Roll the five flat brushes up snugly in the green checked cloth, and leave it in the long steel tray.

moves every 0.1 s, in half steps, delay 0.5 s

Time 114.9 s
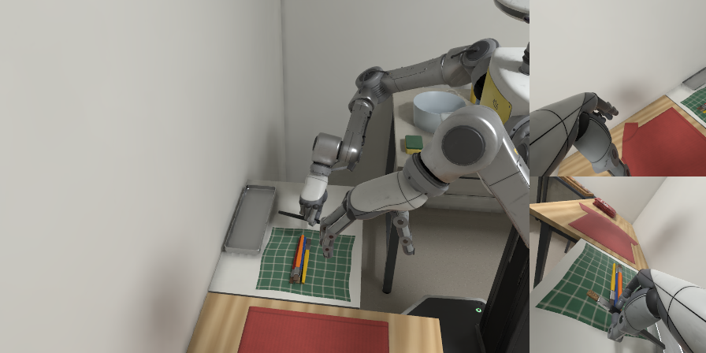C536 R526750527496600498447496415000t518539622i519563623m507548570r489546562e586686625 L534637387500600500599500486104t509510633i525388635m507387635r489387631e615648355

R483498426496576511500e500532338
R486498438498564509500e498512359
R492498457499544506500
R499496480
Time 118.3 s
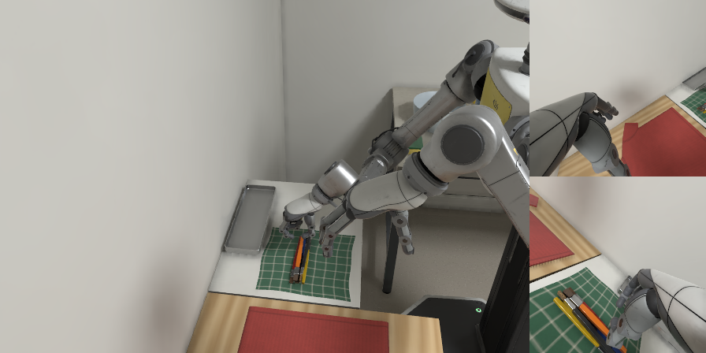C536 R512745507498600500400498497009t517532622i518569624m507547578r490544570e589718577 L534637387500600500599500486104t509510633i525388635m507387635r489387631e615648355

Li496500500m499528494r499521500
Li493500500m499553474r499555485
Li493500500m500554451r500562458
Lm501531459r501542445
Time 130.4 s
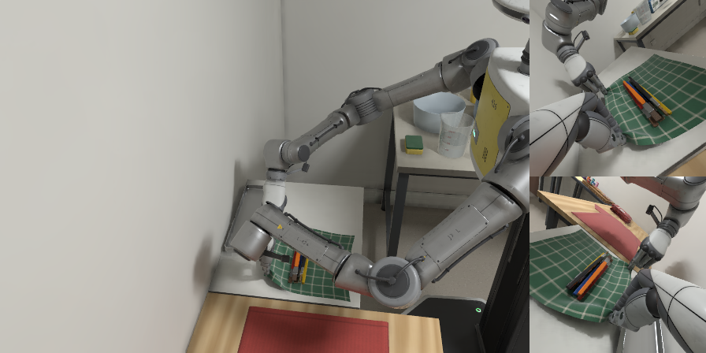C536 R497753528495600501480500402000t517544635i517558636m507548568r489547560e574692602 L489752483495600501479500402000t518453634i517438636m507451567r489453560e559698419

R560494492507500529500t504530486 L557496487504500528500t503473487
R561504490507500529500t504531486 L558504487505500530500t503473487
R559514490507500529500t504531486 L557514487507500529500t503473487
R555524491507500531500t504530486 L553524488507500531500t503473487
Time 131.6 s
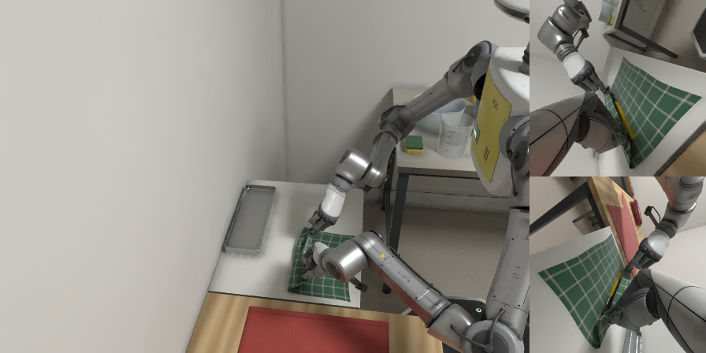C536 R526753522442581513479501402000t517544635i517558636m507548568r489547560e604716612 L517754477442580512480500402000t518453634i517438636m507451567r489453560e603715391

Rt504531486 Lt503473487
Rt503526488i506471486m500500501 L502498498t503477489i505525489m500500501r500501501
R501498506t500509495i502490495m500499505r500498504 L501498496t500494495i502510495m500499504r500502504
R504498507t498488499i499511500m500498508r500497507 L501498496t497515499i500493499m500500507r500501506
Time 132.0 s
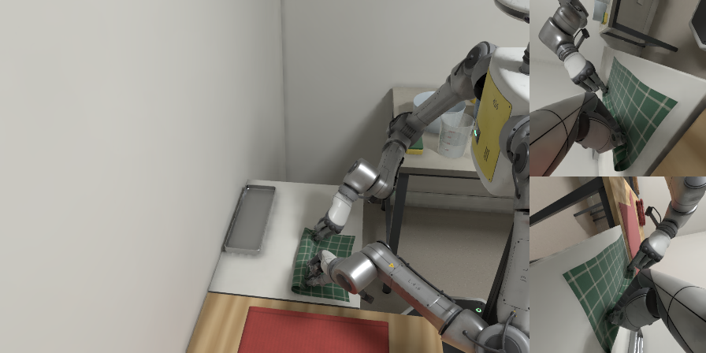C536 R528759521438577513480500402000t517544635i517558636m507548568r489547560e612722610 L518759476437576513480500402000t518453634i517438636m507451567r489453560e610718391

R504498507t497481500i499515499m500499506r500499506 L501498494t496522500i499486500m500501506r500503508
R504498507t497478501i499518499m500500503r500499506 L501498494t496524502i499485501m500501504r500502507
R503498505t498489500i499510499m500500502r500499505 L501498496t498511501i499491501m500500502
R503498505t500497500m500500502 L502496498i500498500m500500502
Rt500501500m500500502 L503496497i500501500m500500502
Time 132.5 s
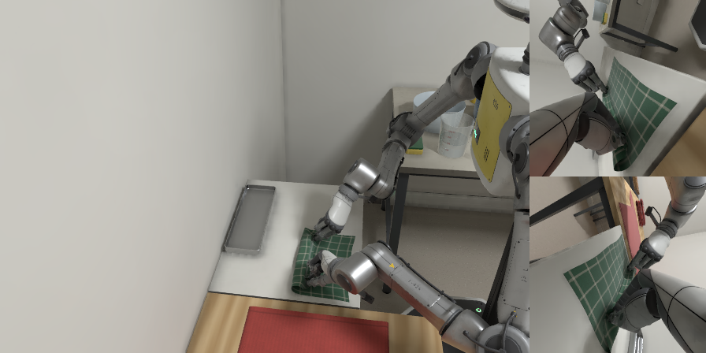C536 R528759521437577513480500402000t518544634i517560636m507547571r489545563e612722610 L518759476437576513480500402000t518453633i517437635m507451570r489455563e610718391

R503498503m500500502 L503498497m500500502
R505496505m500500502 L501498496m500500502
R509488502499500494500m500500502 L507488496499500494500m500500502
R516474496496500482500m500501502 L520472497496498482500
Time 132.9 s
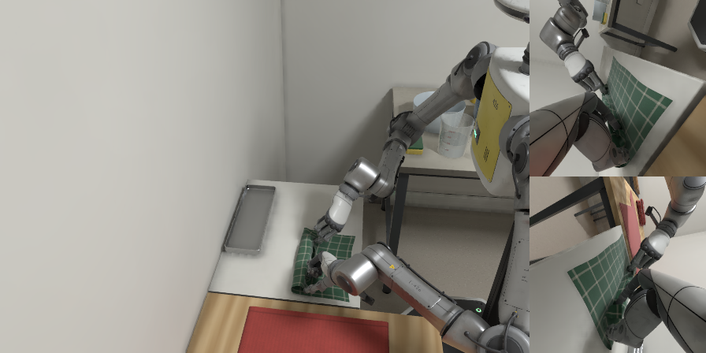C536 R529759523438577514479501402021t514524634i516577635m507547576r489543571e613722611 L518759475437577513480500402022t514476634i516423636m507452576r489457571e611718390

R529464491492500467500 L532464495492498467500m500501502e466476487
R543464490490502455500 L545464492491500453500e451464483
R553470488488500447500 L554470492489500445500
R557480489489500443500 L559478490489500443500
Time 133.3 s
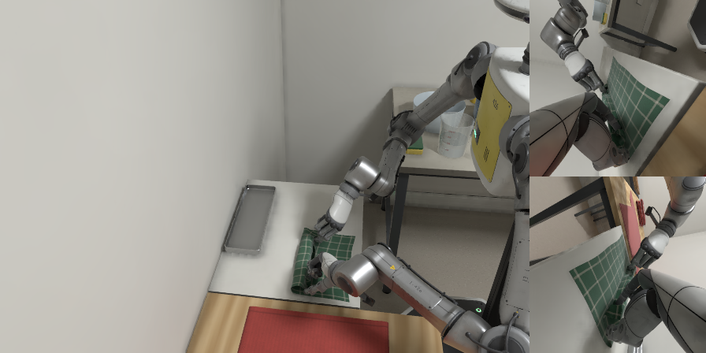C536 R530758523438577514479501402020t514525634i516577635m507546579r489543571e614721612 L519759474437577513480500402021t514475634i516424636m507452578r489457571e611717390

R555488489489500445500 L557486491489500445500
R547490491489500453500 L550492493491502451500
R534492494492500467500 L534494494494502466500
R516496498 L516496498496500484500
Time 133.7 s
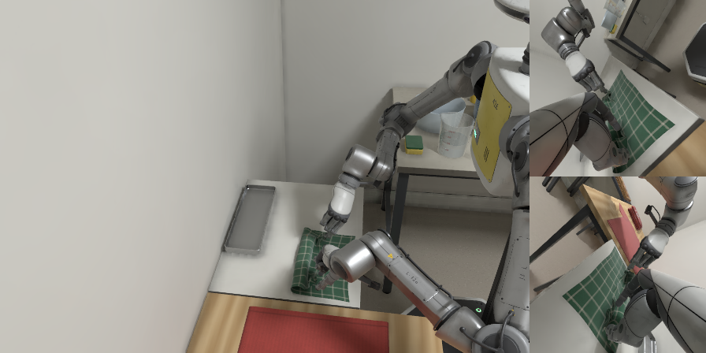C536 R538752521460591508479500402021t514525634i516577635m507547580r489543571e606715615 L527752472460591508481500402021t514475634i516424636m507453580r489457571e605712386

hold
R502498502500500498500
hold
hold
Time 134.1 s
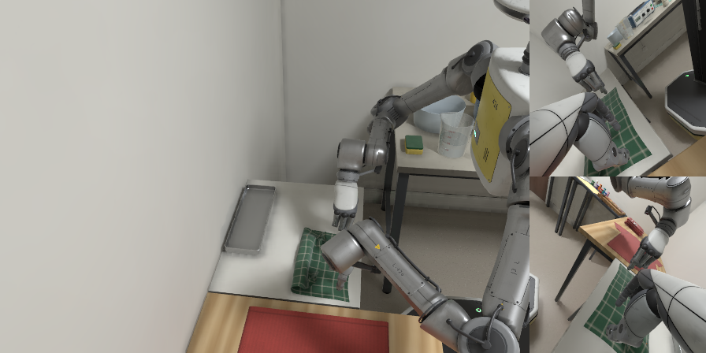C536 R550750518495600501479500402021t514525634i516577635m507547580r489543571e599709618 L540750470496600501480500402021t514475634i516424636m507453580r489457571e596705384

hold
hold
R502500502
L502500502
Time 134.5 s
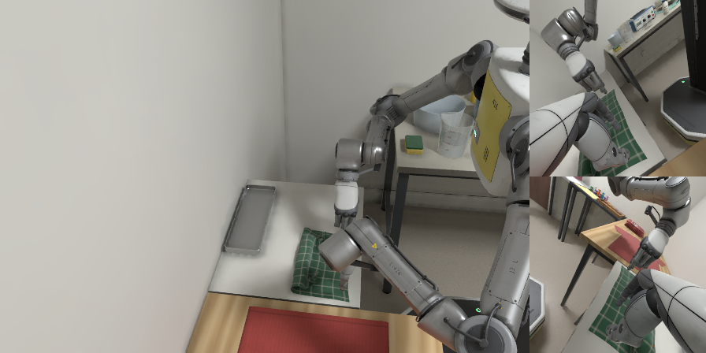C536 R551750518500600500479500402021t514525634i516577635m507547580r489543571e598708618 L541750469500600500480500402021t514475634i516424636m507453580r489457571e594704384

R500500502
hold
L500498502
R504502499 L502502502
R507520496 L506520499
R509540496500498500500 L509538496502502500500
R508544498 L507542496
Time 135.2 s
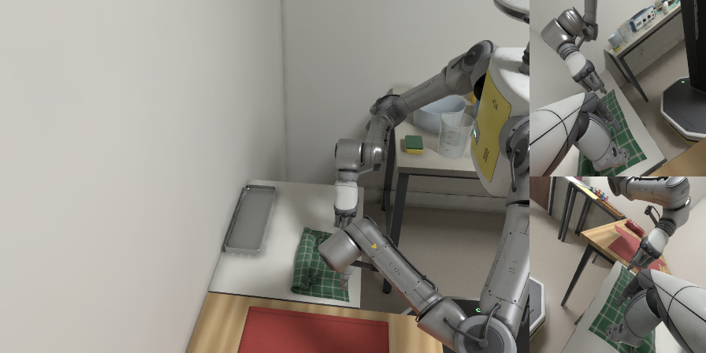C536 R551750518500600500479500402021t514525634i516577635m507547580r489543571e598708618 L541750470500600500480500402021t514475634i516424636m507453580r489457571e594704384

R506538499 L503538497
R504522499 L502520500
L502504502
Rt500505499i500497500r500500499
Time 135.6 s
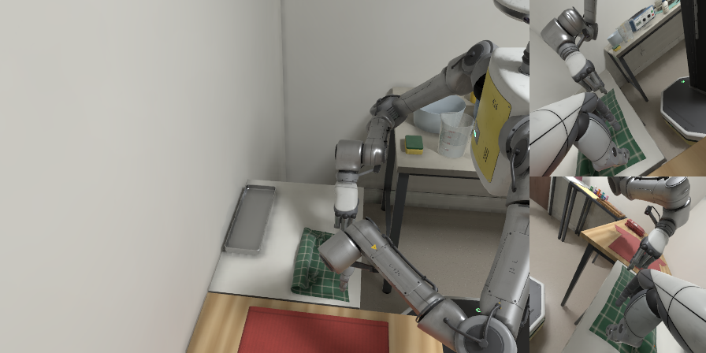C536 R551752518500600500479500402021t514525634i516577635m507547580r489543571e599709618 L541752469500600500480500402021t514475634i516424636m507453580r489457571e595705385

Rt501511498i501491499m500500497r500500497 Lt500499500
Rt501518496i502484497 Lt501498500i500502500
R502504502t502524493i503476493m500500496r500500497 L502502502498500498500t501495500i500505500
R500506502500502500500t502521493i504476492m500500497r500500497 L503502503498498498500
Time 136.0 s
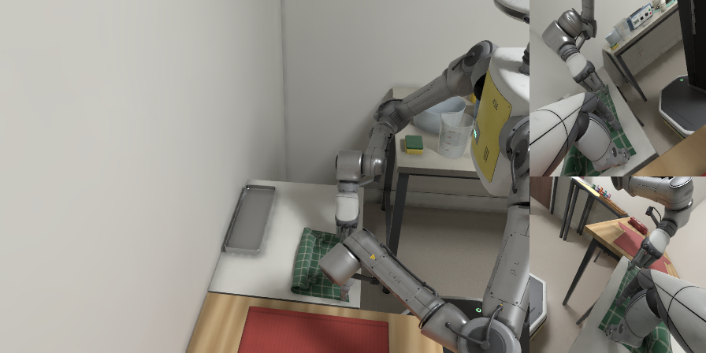C536 R552760517500600500480500402021t514525634i516577635m507547580r489543571e601711616 L542760469500600501479501402020t514475634i516424636m507453580r489457571e597707385

R500504500t500515494i502485494m500500497r500500497 L503500503t501495500i500506500
R502502498t500512496i502488496m500500497r500500497 L502500502t501496500i500506500
R501504496t500513495m500500497r500501497 L503502503t500496500i500506500
R501506496t500513495i502487495m500500497r500501497 Lt501496500i501507500
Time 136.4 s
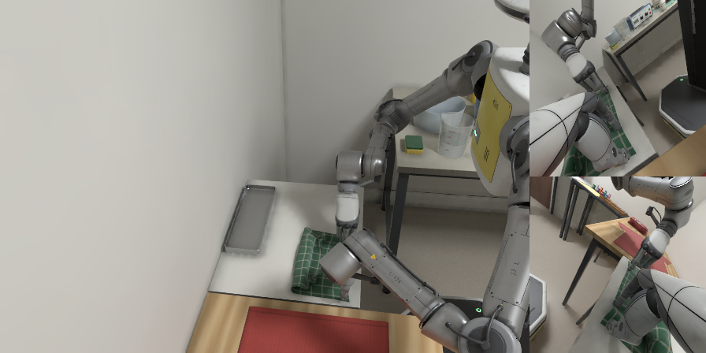C536 R552760517500600500480500402008t516535632i517572635m507547578r489543569e601711616 L542760469500600501479500402020t514475634i516424636m507453580r489457571e597707386

Rt500514494m500500497r500501497 L500502502t501496500i501507500
R502508498t500514494m500500497r500501498 L500502502t501496500i501507499
Rt500514494m500501497r500501498 L502502502t501496500i501508499
R502506498t500514494r500501499 L502502502t501496500i501507499
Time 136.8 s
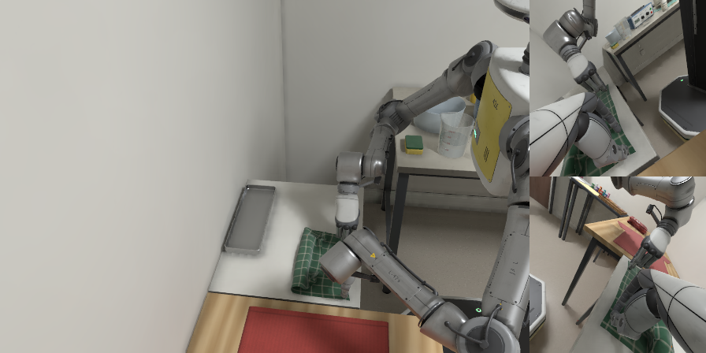C536 R552761517500600500479500402000t518547629i518557631m507547574r489543565e602712616 L542759469501600500480500402012t515469634i516429636m507453580r489457571e597707386

R502506498t501515494i503487494r500502499 L502502502t501496500i501506500
R502506498t501515494i503486494 Lt501496500i501506500
R502506498t501515494 L502502500t501496500i501506499
Rt501515493i501485493 Lt501496500i501507498
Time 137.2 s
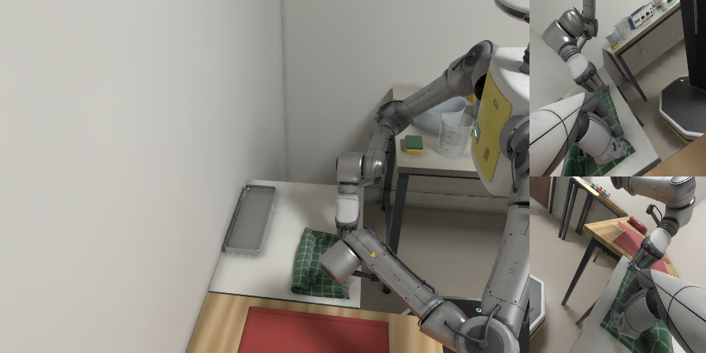C536 R552761516500600500479500402000t518546630i518557631m507547570r489545562e601712615 L542759470501600500480500402003t516464634i517436636m507453580r489457571e596707386

R504508499t501516493 L502502500t501496500
Rt501516493 Lt501495500i500502500
Rt501516493 L502502502t500498499i500503499
Rt501516493 Lt501487495i502514495m500500498r500500499
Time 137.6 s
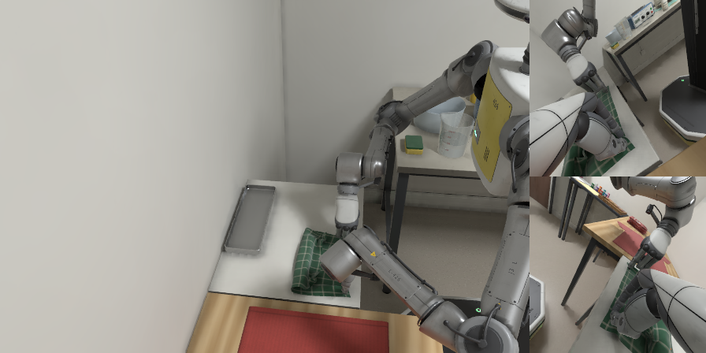C536 R551761516500600500479500402000t518547630i520557632m507548568r489547560e601712615 L542759471500600500480500402000t517459634i518441636m507453580r489457571e596708387

Rt501516493 Lt503476490i505525489m500500496r500500497
R503508497t501516493 Lt504467486i506531485
Rt501516493 Lt504467486m500500497r500500497
Rt501516493 Lt504468486m500500497r500500497
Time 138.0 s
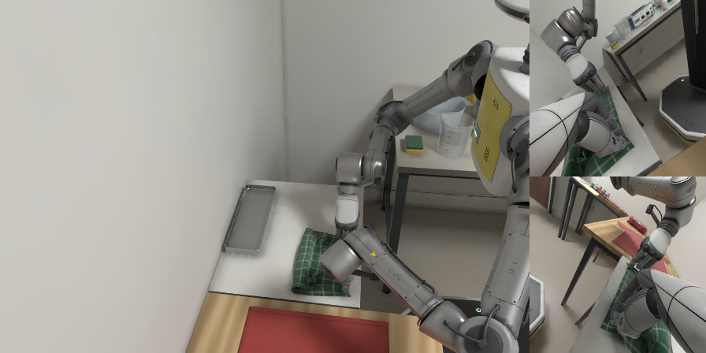C536 R551761516500600500479500402000t518547630i520557632m507548568r489547560e601712614 L542759471500600500480500402000t517458635i518442636m507453580r489457571e596708387

Rt501516493 Lt504468486m500500497r500500497
Rt501516493 Lt504468486m500500497r500499497
R502504502t501516493i501484493 L502500500t504468486m500500497r500499497
R498490502500500498500t501516493 L498486500t504468486m500500497r500499497
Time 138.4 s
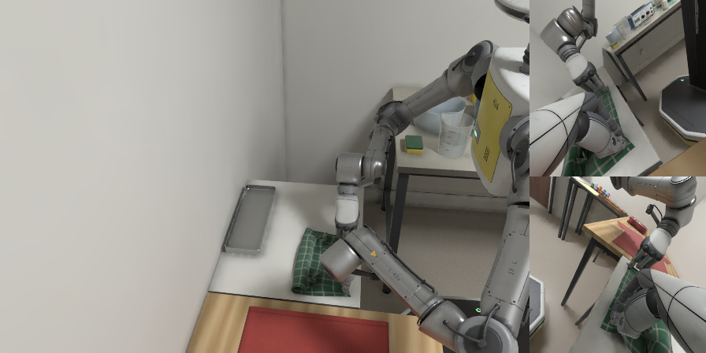C536 R551761515500600500479500402000t518547630i520557632m507548568r489547560e601712614 L542760471500600499480499402000t517458635i518444636m507453577r489457568e596708387

R493470504499500496500t501516493 L492468502501500496500t504468486m500500497r500499497
R491454504499498494500t501517493i503483492 L490458500501502496500t504468486m500499497
R491452506t501517493 L490458500499502496500t504468486r500499499
R495470505500500498500t498491504i499508503m500499512r500496511 L496472501t504468485m500499498r500498499
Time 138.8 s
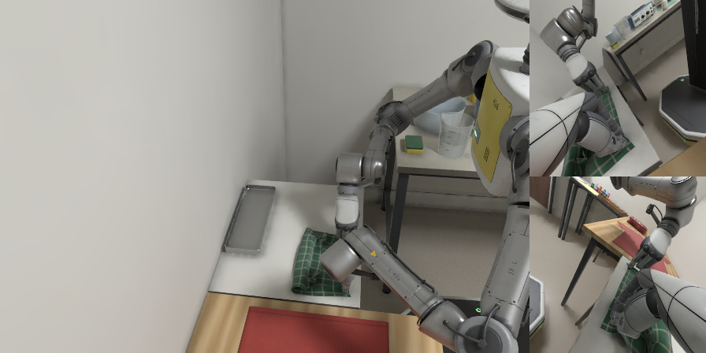C536 R551761515500600500479500402000t518547630i520557632m507548568r489547560e601712614 L542760471500600499480499402000t517458635i518444636m507453573r489456565e596708387

Rt499494503i499504503 Lt504468485m500499499
Rt499497503 L502498502t504468485
Rt500502501i500498501 L502498502t504468486
Rt501504500i501495500 Lt504468486
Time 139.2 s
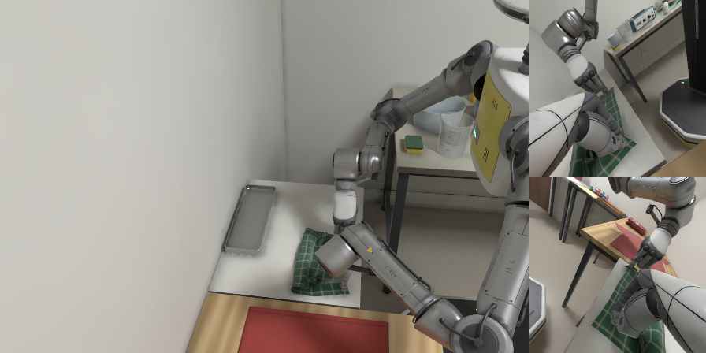C536 R550755516503600499480500402000t518547631i518557632m507548568r489547560e597709615 L540754471502600500480500402000t517458635i518444636m507453569r489455561e593705386

R502498502i501494500 Lt504468485
Ri501495499 Lt504468485
R504502499t500498500i500499500 Lt504468485
R505504497500500502500t498490500i499509500 Lt504468486
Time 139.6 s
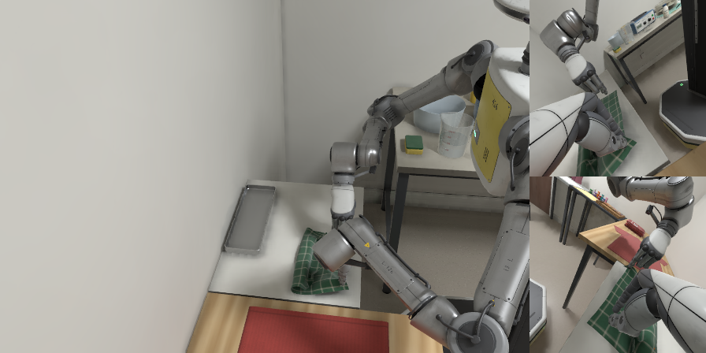C536 R549752516503600499480500402000t517542634i517562636m507547579r489543571e596707616 L540751471503600499479500402000t517458635i518444636m507451567r489453560e591704386

R507506496t497483500i498517500 Lt504468486
R508508498500500502500t497484500i498518500 Lt504468485
R508508498500500502500i499510499 Lt504468485
R507506496500500502500 Lt504468485
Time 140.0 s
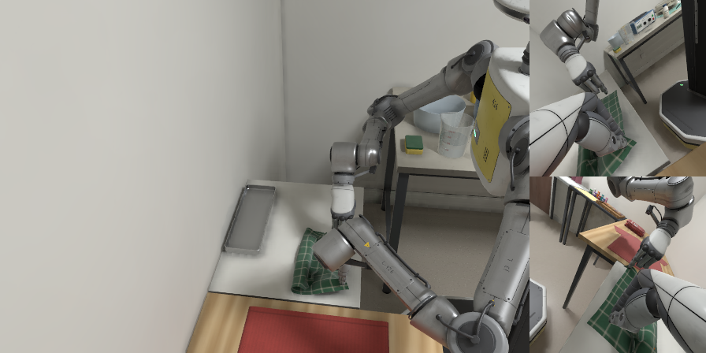C536 R549751516504600499480500402000t517544635i518558636m507547580r489543571e596707616 L540751471504600499479500402000t517458635i518444636m507451567r489453560e591704386

R509506496500500502500 Lt504468486
R509508496500500502500i500501500 Lt504468486
R507508496 Lt504468485
R508508498500500502500 Lt504468485
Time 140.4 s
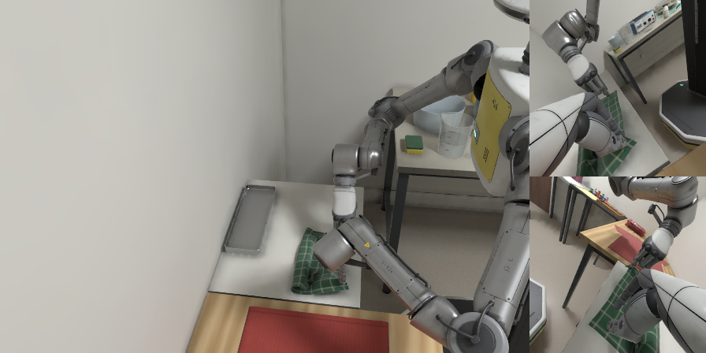C536 R550753516503600500480500402015t515529635i516573636m507547580r489543571e597708615 L540751471504600499479500402000t517458635i518444636m507451567r489453560e591704386

R506510499 Lt504468485
R504514499 Lt504468485
R502518500 Lt504468485
R502518502 Lt504468486
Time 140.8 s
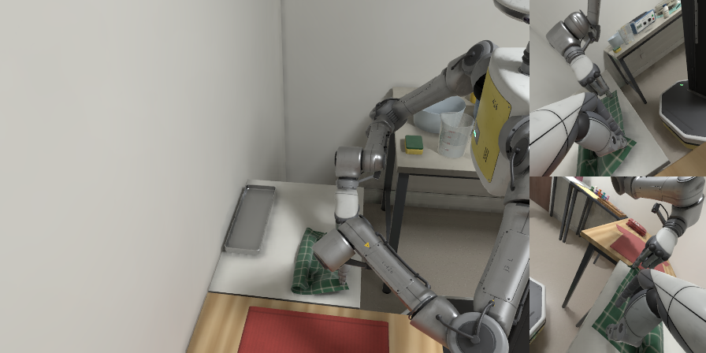C536 R551755514501600500480500402020t514525635i516576635m507547580r489543571e598710615 L540751471504600499479500402000t517457635i518444636m507451567r489453560e591704386

R502510502 Lt504468486
R502504502 Lt504468485
Lt504468485
Lt504468485
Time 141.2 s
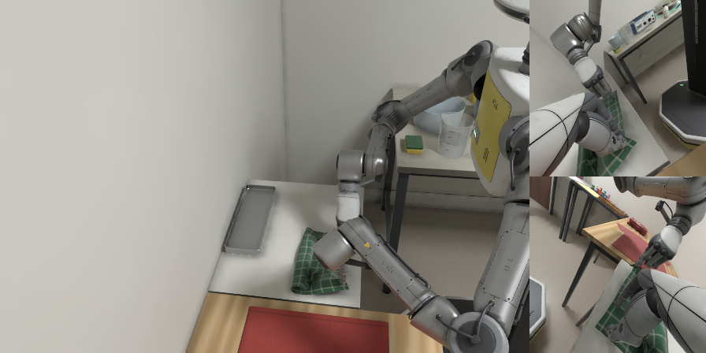C536 R552758514501600500480500402020t514525635i516576635m507547580r489543571e599711614 L540751471504600499479500402000t517458635i518444636m507451567r489453560e591704386

Rt500502499 Lt504468485
R502504502t501506500i500496500 Lt504468485
R502504500500500502500 Lt504468485
R502506500i500496500 Lt504468485
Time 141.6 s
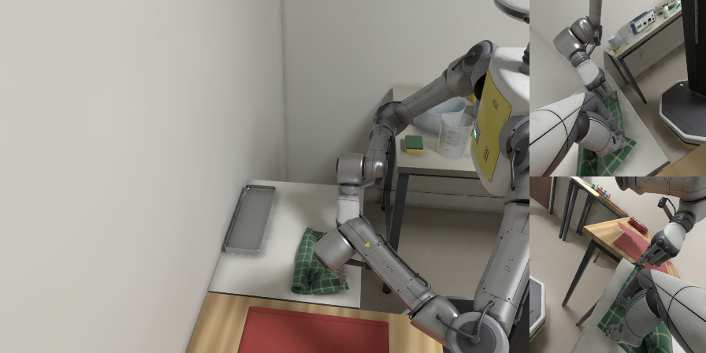C536 R552760514500600500480500402021t514525635i516576635m507547580r489543571e600712613 L540751471504600499479500402000t517457635i518444636m507451567r489453560e591704386

R502506500500500500500t501505500i500495500 Lt504468485
R502506500 Lt504468486
R502508500t501506500i500495500 Lt504468486
R502506500t501506500i500495500 Lt504468485
R502506500t501506500i501495500 Lt504468485
R502506498t501507500i501494500 Lt504468485
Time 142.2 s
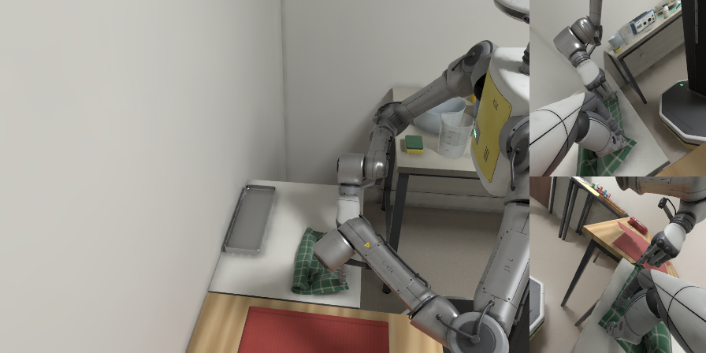C536 R552760513499600500480500402015t515529635i516573635m507547580r489543571e600712613 L540751471504600499479500402000t517457635i518444636m507451567r489453560e591704386

Rt501506500i501494500 Lt504468486
Rt501506500i501493500 Lt504468486
R504508501t501507499i501493499 Lt504468486
R504508501t501506499i501492499 Lt504468485
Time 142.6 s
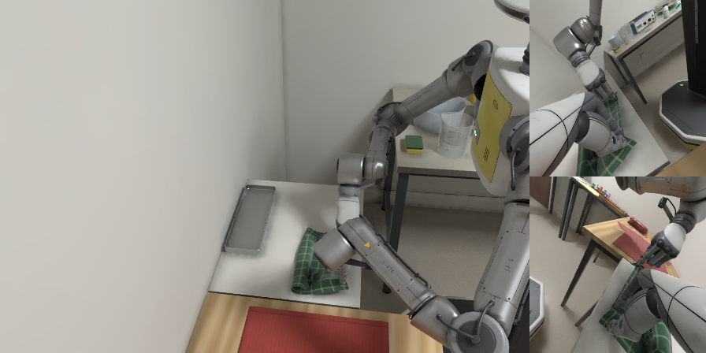C536 R552760513500600500480500402009t516533635i516569636m507547580r489543571e599712613 L540751471504600499479500402000t517457635i518444636m507451567r489453560e591704386

Rt501506500i501492499 Lt504468485
R503506503i501495499 Lt504468486
Rt501506500 Lt504468486
R503508503t502515495i503482494m500500499r500501499 Lt504468486
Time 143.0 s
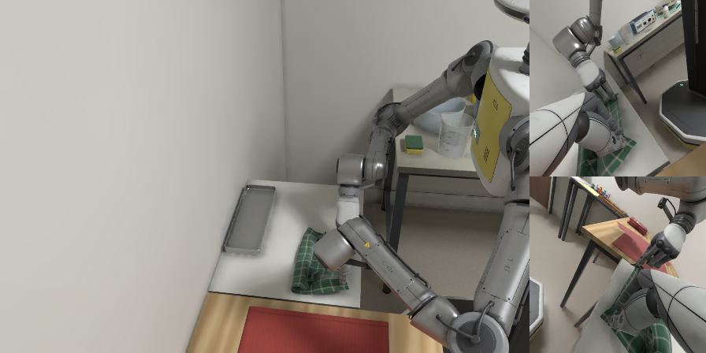C536 R552759512500600500480500402000t517540635i517564637m507547580r489543571e599713612 L540751471504600499479500402000t517457635i518444636m507451567r489453560e591704386

R503508503t503525489i505471488m500500496r500500497 Lt504469485
Rt504532484i507465483r500500497 Lt504469485
Rt504532485m500500497r500500497 Lt504469486
Rt504532485m500500497r500500497 Lt504468486
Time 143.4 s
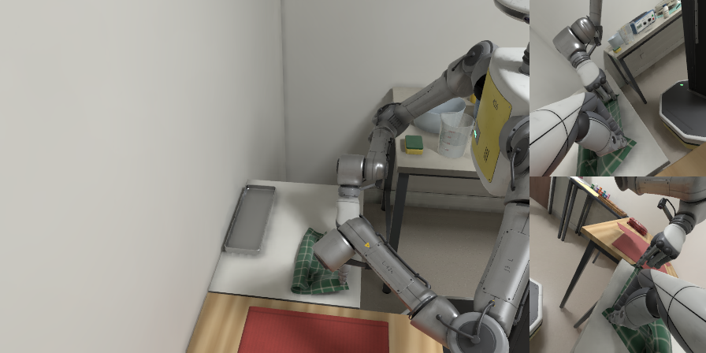C536 R552760512499600500480499402000t517545636i517560637m507547580r489543571e599713612 L540751471504600499479500402000t517457635i518443636m507451567r489453560e591704386

Rt504532485m500500497r500500497 Lt504468486
Rt504532485m500500497r500501497 Lt504468486
Rt504532485m500500497r500501497 Lt504468486
Rt504532485m500500497r500501497 Lt504469486
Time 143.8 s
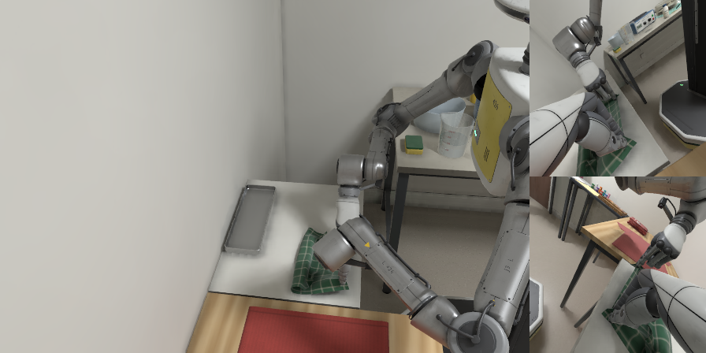C536 R552760512500600500480500402000t518545635i517559637m507547576r489543568e599713612 L540751471504600499479500402000t517457635i518444636m507451567r489453560e591704386

Rt504532485m500500497r500501497 Lt504469486
Rt504532485m500501497 Lt504469486
Rt504532485r500501499 Lt504469486
R500496502500500500500t504532485r500501499 Lt504469486
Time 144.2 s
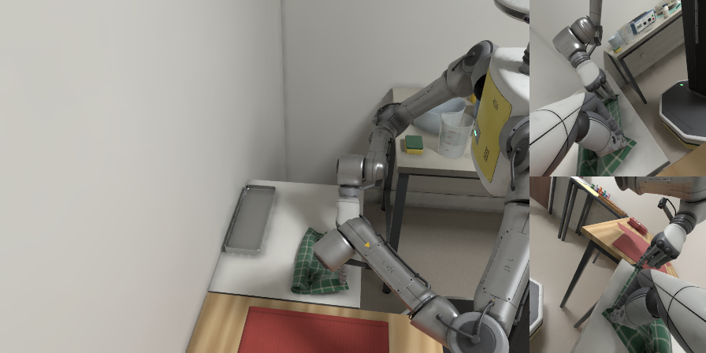C536 R552760512500600500480500402000t518545635i517559637m507547572r489544564e599713612 L540751471504600499479500402000t517457635i518443636m507451567r489453560e591704386

R497484503502500498500t504532485 Lt504469486
R491472506501500496500t504532485 Lt504469486
R489462507499500496500t504531485 Lt504469486
R491460506499500496500t504532485 Lt504469486
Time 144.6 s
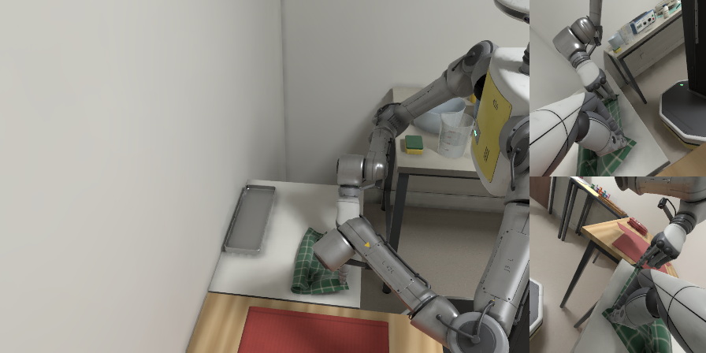C536 R552760512500600500480500402000t518545635i517559637m507548568r489545561e599713612 L540751471504600499479500402000t517457635i518443636m507451567r489453560e591704386

R495474505t504531485 Lt504469486
Rt504531485 Lt504469486
Rt504531485 Lt504469486
Rt504532485 Lt504469486
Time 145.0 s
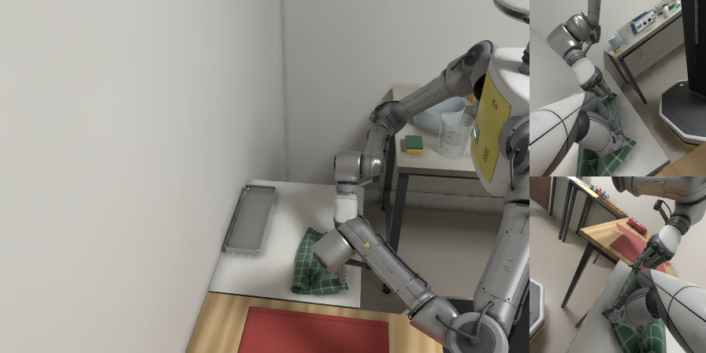C536 R550756512502600500480500402000t518546635i517560637m507548568r489546560e597711612 L540751471504600499479500402000t517457635i518443636m507451567r489453560e591704386

Rt504532485 Lt504469486
Rt504532485 Lt504469486
Rt504532485 Lt504469486
Rt504532485 Lt504469486
Rt504532485 Lt504469486
Rt504532485 Lt504469486
Rt504532485 Lt504469486
Rt504532485 Lt504469486
Rt504532485 Lt504469486
Rt504532485 Lt504469486
Rt504532485 Lt504469486
Rt504532485 Lt504469486
Rt504532485 Lt504469486
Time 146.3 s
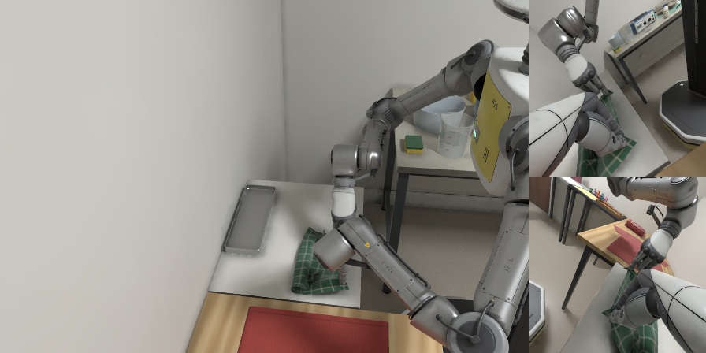C536 R549751513503600500480500402000t518545635i517559637m507548568r489546560e594708613 L540751471504600499479500402000t517457635i518443636m507451567r489453560e591704386

Rt504532485 Lt504469486
Rt504532485 Lt504469486
Rt504532485 Lt504469486
Rt504532485 Lt504469486
Rt504532485 Lt504469486
Rt504532485 Lt504469486
Rt504532485 Lt504469486
Rt504532485 Lt504469486
Rt504532485 Lt504469486
Rt504532485 Lt504469486
Rt504532485 Lt504469486
Rt504532485 Lt504469486
Rt504532485 Lt504469486
Rt504532485 Lt504469486
Rt504532485 Lt504469486
Rt504532485 Lt504469486
Rt504532485 Lt504469486
Rt504532485 Lt504469486
Rt504532485 Lt504469486
Rt504532485 Lt504469486
Rt504532485 Lt504469486
Rt504532485 Lt504469486
Rt504532485 Lt504469486
Rt504532485 Lt504469486
Rt504532485 Lt504469486
Rt504532485 Lt504469486
Rt504532485 Lt504469486
Rt504532485 Lt504469486
Rt504532485 Lt504469486
Rt504532485 Lt504469486
Rt504532485 Lt504469486
Rt504532485 Lt504469486
Rt504532485 Lt504469486
Rt504532485 Lt504469486
Rt504532485 Lt504469486
Rt504532485 Lt504469486
Rt504532485 Lt504469486
Rt504532485 Lt504469486
Rt504532485 Lt504469486
Rt504532485 Lt504469486
Rt504532485 Lt504469486
Rt504532485 Lt504469486
Rt504532485 Lt504469486
Rt504532485 Lt504469486
Rt504532485 Lt504469486
Rt504532485 Lt504469486
Rt504532485 Lt504469486
Rt504532485 Lt504469486
Rt504532485 Lt504469486
Rt504532485 Lt504469486
Rt504532485 Lt504469486
Rt504532485 Lt504469486
Rt504532485 Lt504469486
Rt504532485 Lt504469486
Rt504532485 Lt504469486
Rt504532485 Lt504469486
Rt504532485 Lt504469486
Rt504532485 Lt504469486
Rt504532485 Lt504469486
Rt504532485 Lt504469486
Rt504532485 Lt504469486
Rt504532485 Lt504469486
Rt504532485 Lt504469486
Rt504532485 Lt504469486
Rt504532485 Lt504469486
Rt504532485 Lt504469486
R497494503500500498500t504532485 L497492503t504469486
R482476512499500496500t504532485 L484476510500500498500t504469486
R466460520499500494500t504532485 L468460520499500494500t504469486
R454454523496500493500t504532485 L452454523498500492500t504469486
R443456521496500493500t504532485 L443456521498498492500t504469486
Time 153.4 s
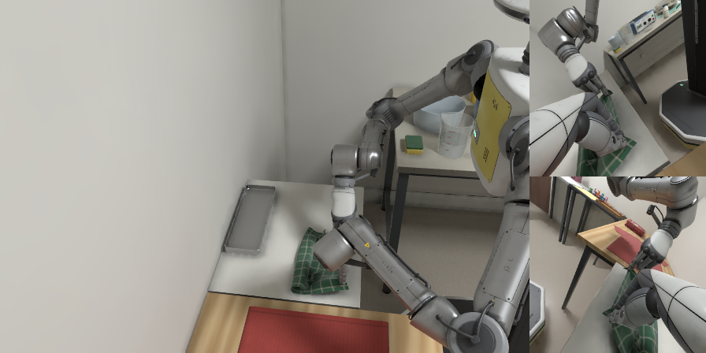C536 R549751513503600500480500402000t518545635i517559637m507548568r489546560e594708613 L540751471504600499479500402000t517457635i518443636m507451567r489453560e591704386

R437462519498500492500t504532485 L439462518498498492500t504469486
R432470518500500490500t504532485 L434472515498500492500t504469486
R430484516498500490500t504532485 L428484517498500492500t504469486
R428496517498500492500t504532485 L428498517496500493500t504469486
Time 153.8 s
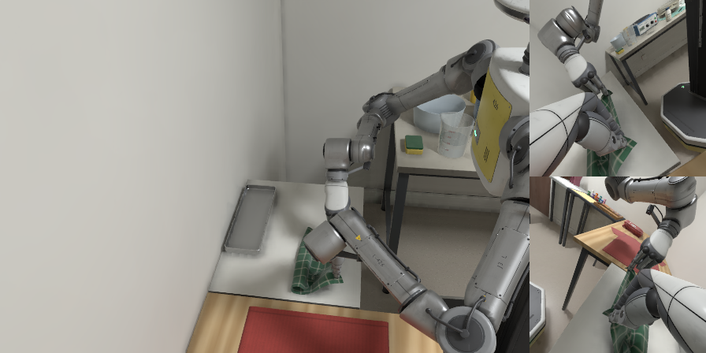C536 R544746515506600499480500402000t518545635i517559637m507548568r489546560e591704614 L535745473506600499479500402000t517457635i518443636m507451567r489453560e586702388

R430512516498500492500t504532485 L430512516497500495500t504469486
R432524516499500494500t504532485 L434524515499500494500t504469486
R440536514499502496500t504532485 L440536514499500496500t504469486
R447546512500502498500t504532485 L447546512498500498500t504469486
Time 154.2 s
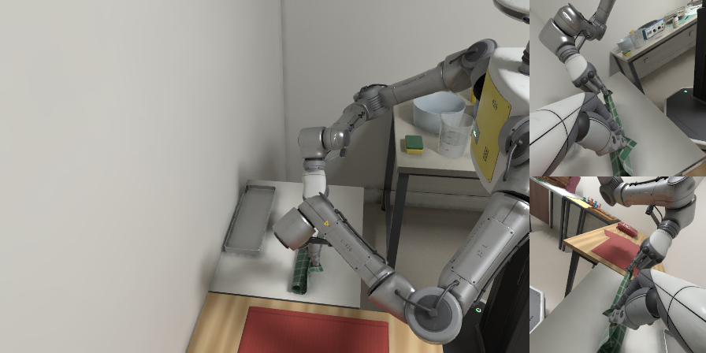C536 R529739519514599497480500402000t518545635i517559637m507548568r489546560e582695613 L520738477513599498480500402000t517457635i518443636m507451567r489453560e573697397

R457556510500500500500t504532485 L459556509498500500500t504469486
R469560509t504532485 L471558507t504469486
R485554506t504532485 L482552504t504469486
R496540501t504532485 L494540501t504469486
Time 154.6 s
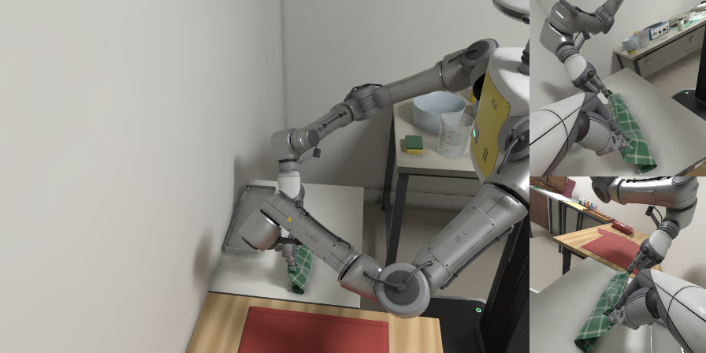C536 R513743523520598496480500402000t518545635i517559637m507548568r489546560e575691606 L505742481520598497480501402000t517457635i518443636m507451567r489453560e561694410

R502520502t504532485 L502520500t504469486
Rt504532485 Lt504469486
R502498502t504532485 Lt504469486
Rt504532485 Lt504469486
